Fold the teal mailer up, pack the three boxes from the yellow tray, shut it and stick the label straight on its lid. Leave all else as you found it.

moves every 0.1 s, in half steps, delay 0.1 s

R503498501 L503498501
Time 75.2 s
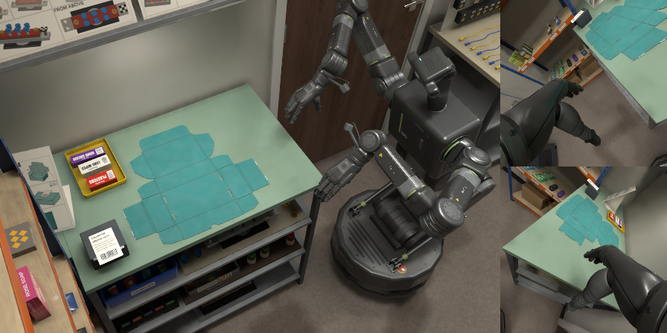C551 R558836582500600500412500453096t515488623i521606624m504606625r487607622l472604602e602777669 L577839502500600500588500547096t515512623i521394624m504394625r487393622l472396602e647809453

R503494501 L503494501
R504482500e506480498 L504482500e497504502
R504468500499500503500e512460497 L504468500499500503500e499500506
R506454501e516442495 L506454501e501488509
R506448501e514438496 L506448501e501478513
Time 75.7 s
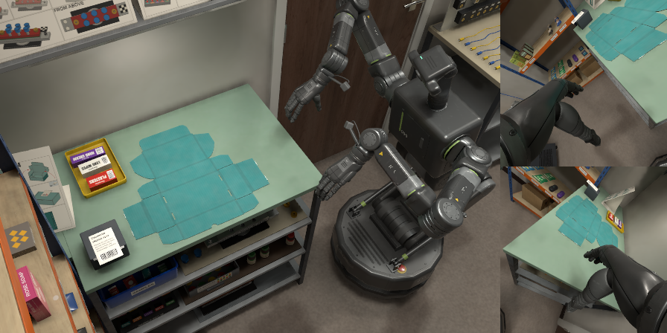C551 R558832582499600500412499453096t515488623i521606624m504606625r487607622l472604602e604771669 L577835502500600500588500547096t515512623i521394624m504394625r487393622l472396602e647808454

R504438500e516434495 L504438500e500472514
R502440499e513436494 L502440499e501468513
R502446499e511440495 L502448499e503466512
R502454499e507446496 L502456499e506466510
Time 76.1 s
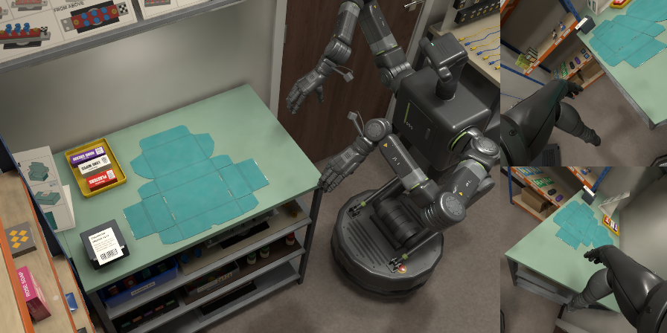C551 R559820582499600500412499453096t515488623i521606624m504606625r487607622l472604602e606759668 L577823503499600500588501547096t515512623i521394624m504394625r487393622l472396602e647802456

R502454499e507446496 L502456499e505468511
R502452499e507446496 L502452499e505466511
R503454501e505446497 L502454499e504466509
R502454499e505446497 L502454499e504466509
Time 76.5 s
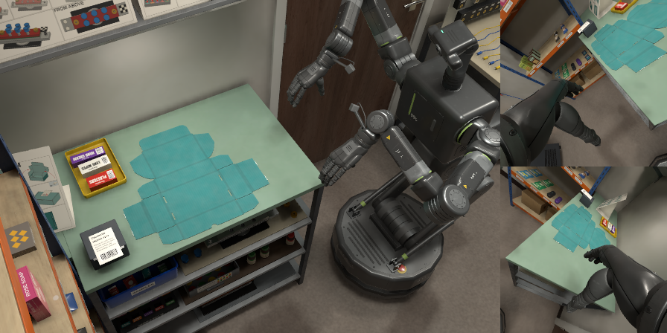C551 R559812582499600500412499453096t515488623i521606624m504606625r487607622l472604602e608749667 L577816502499600500588501547096t515512623i521394624m504394625r487393622l472396602e648795458

R502454499e504446495 L503456501e504466509
R502450499e504446495 L502450499e502464511
R502452499e504446495 L502452499500500500500e502464511
R502452499e504448495 L502454499e501466509
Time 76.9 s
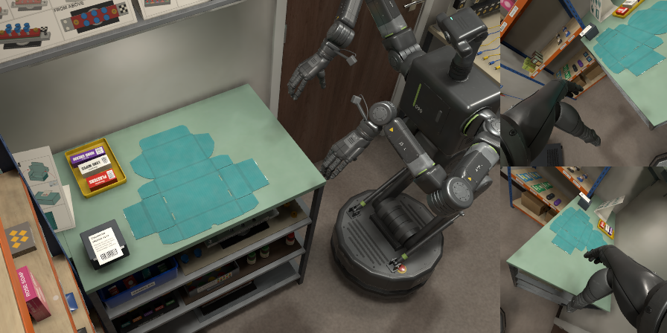C551 R559803582499600500412499453096t515488623i521606624m504606625r487607622l472604602e608738666 L577807502499600500588501547096t515512623i521394624m504394625r487393622l472396602e649788460

R502454499e502450496 L502456499e501470509
R502452499e502450496 L501454497e499472510
R502454499500500500500e501450497 L502454499e497472509
R502458499e500450496 L502458499e497476509
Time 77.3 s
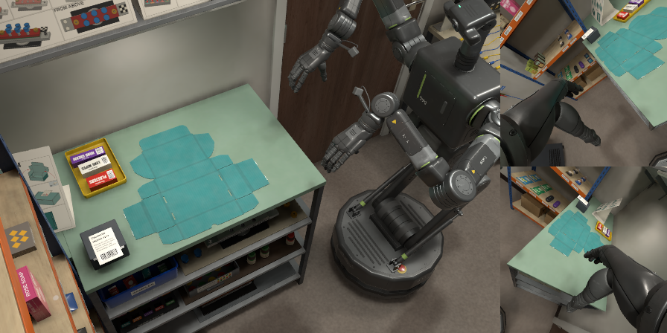C551 R558795582499600500412499453096t515488623i521606624m504606625r487607622l472604602e609729665 L577798502500600500588500547096t515512623i521394624m504394625r487393622l472396602e649783462

R502470499e497456495 L502470499e497486509
R502482499e497472495 Le495500508
R503494498502500499500
hold
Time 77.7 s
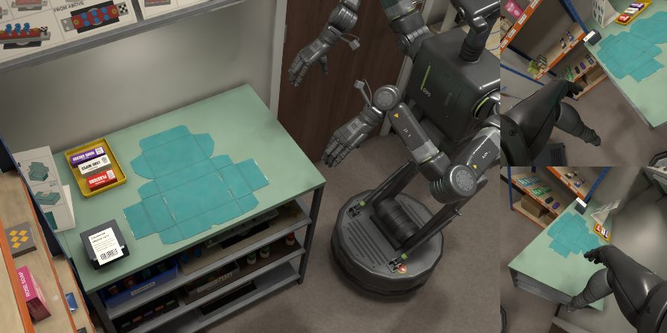C551 R558790582499600500412499453096t515488623i521606624m504606625r487607622l472604602e608722665 L577794502500600500588500547096t515512623i521394624m504394625r487393622l472396602e648782463

L504494500500500500500
L504494500
hold
B500501499
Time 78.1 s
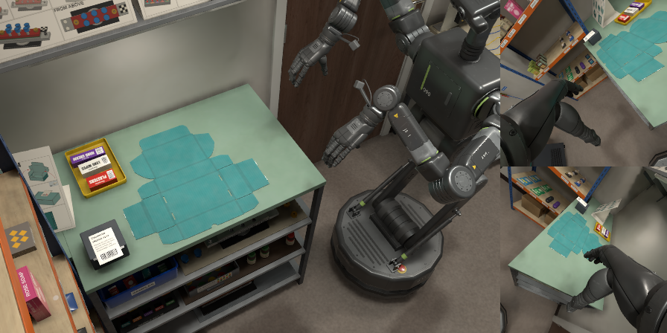C551 R558790582500600500412500453096t515488623i521606624m504606625r487607622l472604602e608722664 L577794502500600500588500547096t515512623i521394624m504394625r487393622l472396602e648782463

B502505494
B505514486
B509524476
R503496491500500500500 B513533467
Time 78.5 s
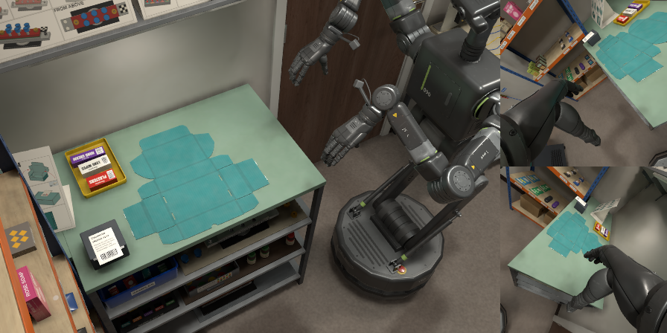C551 R559790582500600500410500456096t515488623i521606624m504606625r487607622l472604602e613722661 L575793503500600499590500544096t515512623i521394624m504394625r487393622l472396602e645782459

B516541458
B519549450
B522554443
B525559439
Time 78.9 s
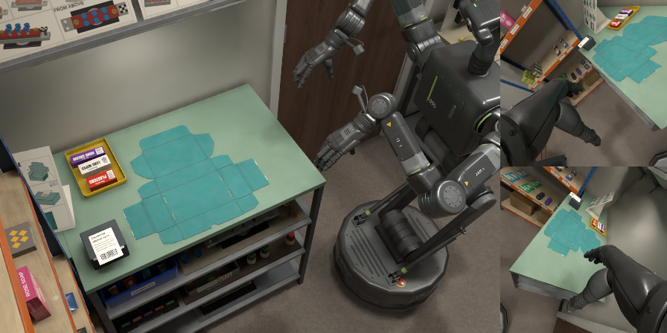C551 R563790577500600500405500467096t515488623i521606624m504606625r487607622l472604602e627722649 L569794496500600500595500532096t515512623i521394624m504394625r487393622l472396602e631782444

B526562435
B527565433
B527564433
B528565433
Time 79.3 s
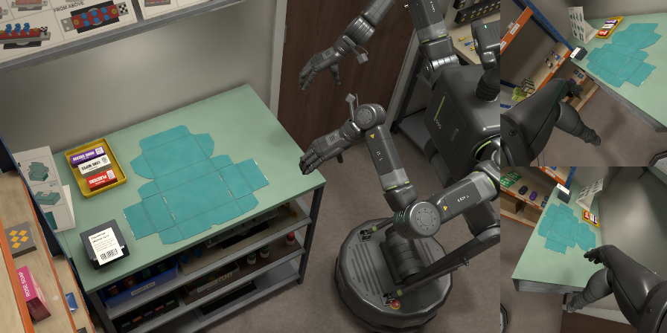C551 R567790571500600500401500486096t515488623i521606624m504606625r487607622l472604602e644723629 L558794490500600500599500514096t515512623i521394624m504394625r487393622l472396602e608782427

B526562435
B524559439
B522553445
B520548450
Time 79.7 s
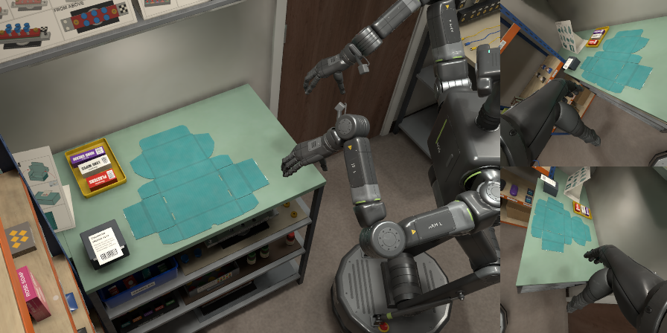C551 R569790564500600500400500505096t515488623i521606624m504606625r487607622l472604602e656723608 L545794486500600500600500495096t515512623i521394624m504394625r487393622l472396602e584781416

B516540458
B513533466
B509524475
R505498504 B505514485
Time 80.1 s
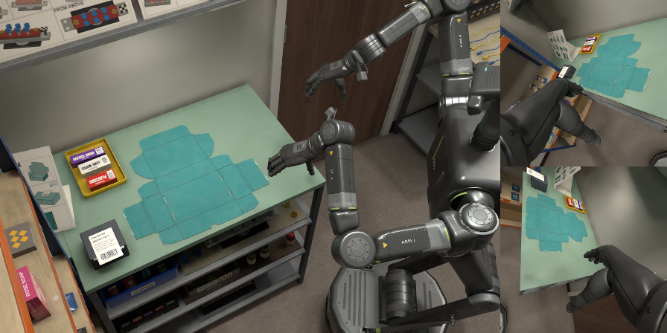C551 R570790559500600500401500516096t515488623i521606624m504606625r487607622l472604602e661723595 L537794485500600500599500484096t515512623i521394624m504394625r487393622l472396602e569781411

B502506494
B502506495
B504512488
B506520479
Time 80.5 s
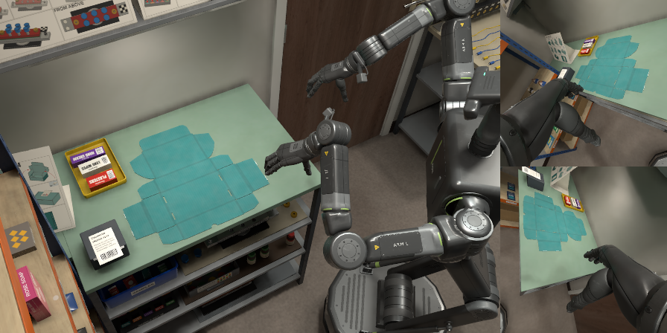C551 R571790560500600500402500519096t515488623i521606624m504606625r487607622l472604602e662723591 L536793486500600500598500481096t515512623i521394624m504394625r487393622l472396602e566781410

B509528471
B512536463
B515544456
B517550450
